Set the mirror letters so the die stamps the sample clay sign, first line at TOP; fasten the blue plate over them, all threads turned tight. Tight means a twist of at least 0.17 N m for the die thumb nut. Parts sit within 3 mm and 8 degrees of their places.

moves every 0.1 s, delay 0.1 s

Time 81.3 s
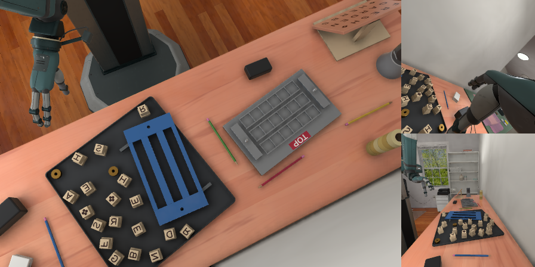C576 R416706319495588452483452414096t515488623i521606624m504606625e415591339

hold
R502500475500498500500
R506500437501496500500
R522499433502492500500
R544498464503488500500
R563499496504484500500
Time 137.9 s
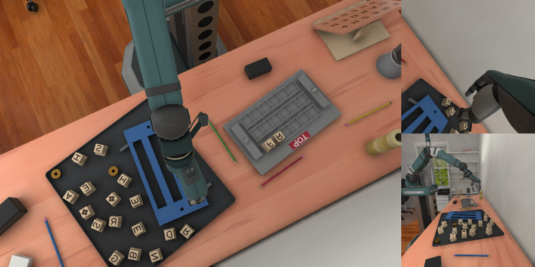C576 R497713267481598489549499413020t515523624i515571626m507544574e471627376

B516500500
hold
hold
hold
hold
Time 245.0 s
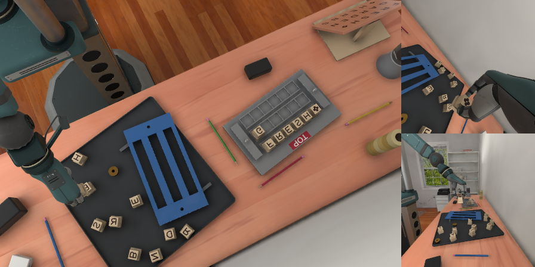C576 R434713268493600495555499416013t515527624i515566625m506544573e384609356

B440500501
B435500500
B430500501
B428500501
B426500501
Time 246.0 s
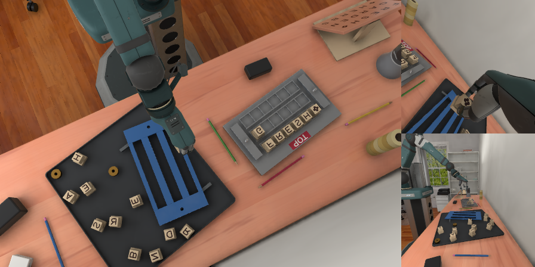C576 R497713299493600494555499417013t515527624i515566625m506544573e446609386

B438500500
B444500500
B451500501
B458500501
B467500501
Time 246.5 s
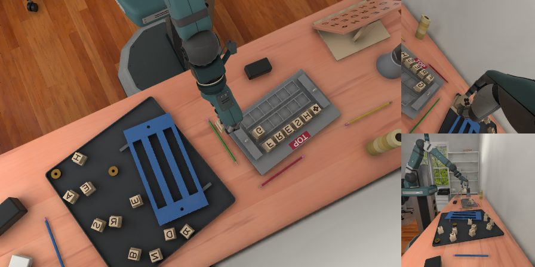C576 R524713312493600494555499417013t515527624i515566625m506544573e474609400

B475500500
B484500500
hold
hold
hold
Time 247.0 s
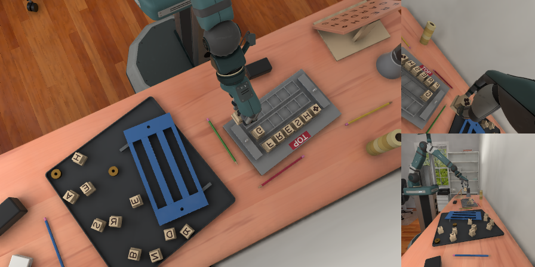C576 R532713317493600494555499417013t515527624i515566625m506544573e484609405

hold
hold
hold
hold
R503506503t500504500i500497500m500500499
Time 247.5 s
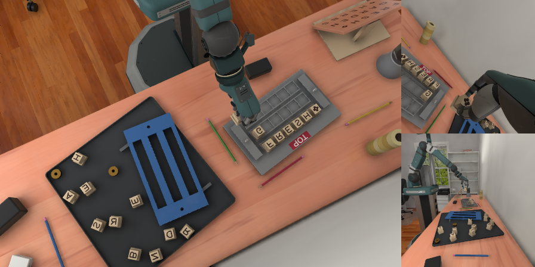C576 R532713317493600494555499417013t515527624i515566625m506544573e484609405

R506514507499499499500m500500498
R511526512499499498500t500504499
R515536517499498497500m500500498
R518545520499498497500i501496499
R519550521498498496500
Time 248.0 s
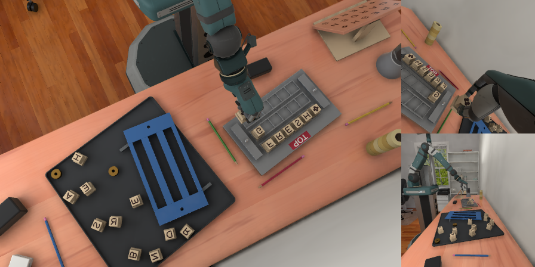C576 R537725322496600493557496418012t515528624i515566626m506544570e487611402

R517550518498498496500
R512547513
R507544508500499499500
R504541504
R502533502
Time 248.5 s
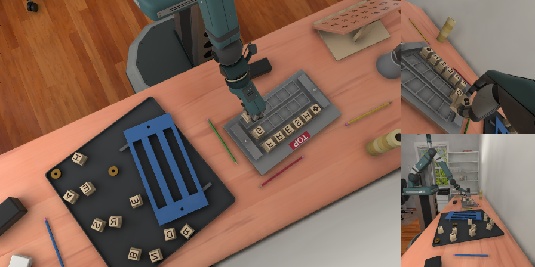C576 R543749328501600492559493420012t515528624i516565625m506544570e497622393

R501523501
R500511501
hold
hold
R500503501498500498500
